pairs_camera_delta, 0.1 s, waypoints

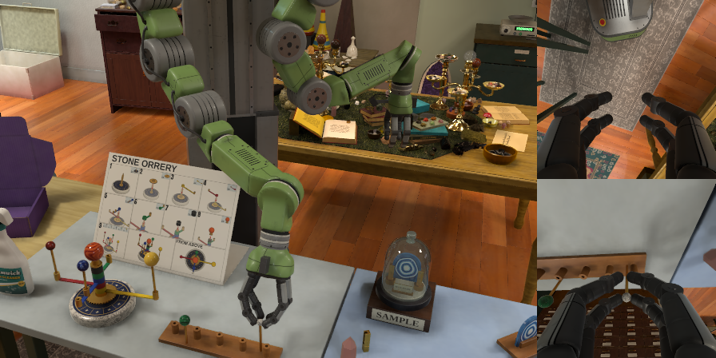R -11 282 1107, -14 99 9, 94 16 -30, 3, tips 18 -11 145, 18 8 145, -18 13 146, -18 -13 146. L 383 -119 1646, 0 89 46, -2 -46 89, 40, tips 18 28 147, 18 -28 147, -18 -28 147, -18 28 146. Base. Camera 847, 0 -89 -46

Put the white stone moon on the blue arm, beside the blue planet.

R: position x=+0 y=-15 z=-7 rotation rx=-0.4 ry=+0.3 rz=+0.4 grip=-3 thumb thumb_x=+0 thumb_y=+5 thumb_z=-2 index index_x=+0 index_y=-6 index_z=-3 middle middle_x=+0 middle_y=-11 middle_z=-5 ring ring_x=+0 ring_y=+11 ring_z=-5 | L: position x=+0 y=+0 z=+0 rotation rx=-0.1 ry=+0.2 rz=+0.3 grip=-1 index index_x=+0 index_y=-1 index_z=-1 middle middle_x=+0 middle_y=-1 middle_z=-1 ring ring_x=+0 ring_y=+0 ring_z=+0 | base forward=+0 left=+0 turn_left=+0.0
